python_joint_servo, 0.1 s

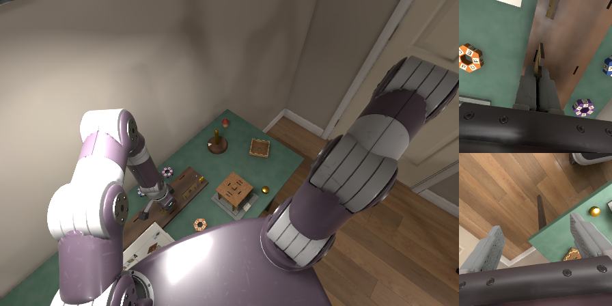R joints 63 24 34 98 0 23 -63, 226 -507 1050, 0 0 -100, 0 100 0, 94. L joints -15 61 16 108 2 -5 -44, 370 105 897, 1 0 -100, 84 55 1, 8. Torso joints 889. Base. Camera 9 -26 1751, 51 -18 -84, -34 -94 0
right.servo_j([1.092, 0.426, 0.599, 1.713, -0.001, 0.405, -1.091])
right.gripper.move(0.094)
left.servo_j([-0.264, 1.060, 0.272, 1.883, 0.037, -0.089, -0.762])
left.gripper.move(0.008)
torso.move(0.889)
base.move(0.000, 0.000, 0.000)

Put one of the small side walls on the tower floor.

right.servo_j([1.092, 0.426, 0.599, 1.714, -0.001, 0.405, -1.092])
left.servo_j([-0.290, 0.869, 0.294, 1.968, 0.101, -0.003, -0.643])
left.gripper.move(0.000)
